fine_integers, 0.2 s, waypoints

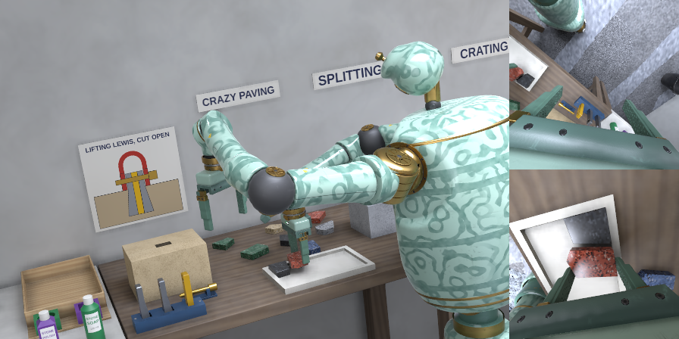R 512 48 850, -1 -1 -100, 86 -51 0, 73. L 416 422 1107, 0 0 -100, 0 100 0, 110. Base. Camera -686 1527 1608, 65 -72 -25, -76 -64 -14
51191,4827,84960,27209,15535,-213,7332,41628,42196,110747,8,-31410,22,11000,0,0,0

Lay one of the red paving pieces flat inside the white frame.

51340,4942,84505,27208,15548,-187,6331,41620,42186,110753,7,-31412,20,11000,-8,-2,1
